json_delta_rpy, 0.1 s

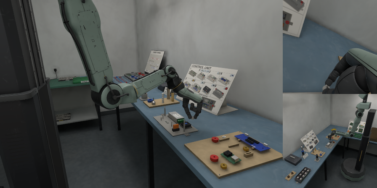R 583 139 870, 2 -1 -100, 90 -44 3, 0, tips 19 42 148, 22 69 150, 8 54 76, -14 52 67. Base. Camera 121 -662 1255, 22 93 -27, 97 -25 -5

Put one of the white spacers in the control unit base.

{"arm": {"position": {"x": -13.4, "y": 17.7, "z": -1.0}, "rotation": {"roll": -0.6, "pitch": -0.2, "yaw": -1.8}, "grip": 0.01, "thumb": {"thumb_x": 1.7, "thumb_y": 0.0, "thumb_z": -0.5}}}
